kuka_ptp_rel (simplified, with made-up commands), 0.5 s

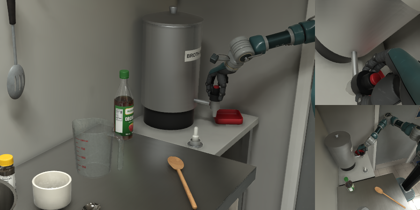R joints 91 78 -107 113 -134 67 -96, 509 -381 147, 0 0 -100, 82 -58 0, 40, tips 16 20 124, 24 75 125, 6 75 125, -9 40 61, -21 39 55. Torso joints 782. Base. Camera -52 1382 776, 39 -85 -35, -91 -42 3

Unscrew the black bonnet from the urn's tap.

PTP_REL {A1 -0.44, A2 5.44, A3 1.14, A4 -7.05, A5 27.78, A6 -23.28, A7 -59.26}
GRIP(25.1)
SET_ring({ring_x -0.4, ring_y 0.3, ring_z -2.4})
SET_little({little_x -0.2, little_y 0.6, little_z -1.2})
